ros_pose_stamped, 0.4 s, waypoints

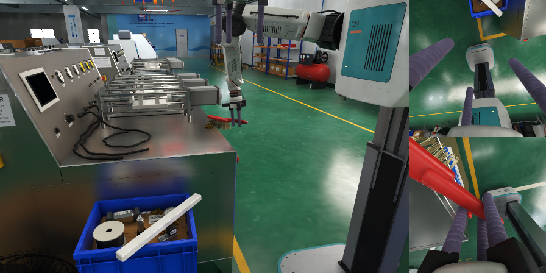R 291 -654 810, -8 12 -99, -80 -60 -1, 34. L 510 -66 1254, 0 0 -100, 0 -100 0, 116. Camera 752 683 1252, -19 -92 -34, -98 20 -1
right_pose: {position: {x: 0.2914, y: -0.6537, z: 0.8097}, orientation: {x: -0.891, y: 0.448, z: 0.063, w: 0.036}}
right_gripper: {position: 0.0336}
left_pose: {position: {x: 0.5104, y: -0.0657, z: 1.2541}, orientation: {x: -1.000, y: 0.000, z: 0.000, w: 0.002}}
left_gripper: {position: 0.1160}

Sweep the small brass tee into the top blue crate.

right_pose: {position: {x: 0.3699, y: -0.5946, z: 0.8117}, orientation: {x: -0.902, y: 0.426, z: 0.059, w: 0.028}}
right_gripper: {position: 0.0245}
left_pose: {position: {x: 0.5106, y: -0.0643, z: 1.2542}, orientation: {x: -1.000, y: 0.000, z: 0.000, w: 0.000}}
